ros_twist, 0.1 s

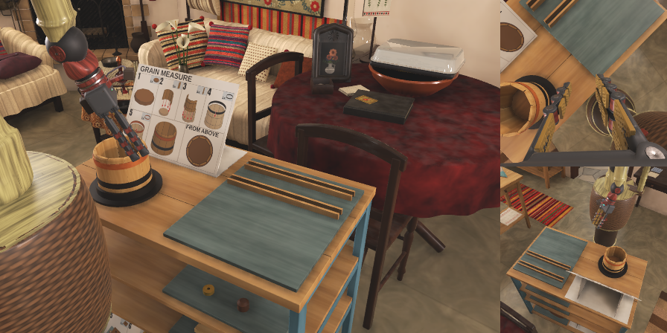R 395 10 249, 28 -26 -92, -67 -74 0, 44. Base. Camera -274 -741 766, 72 46 -51, 53 -85 -1

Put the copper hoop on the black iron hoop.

finished: true
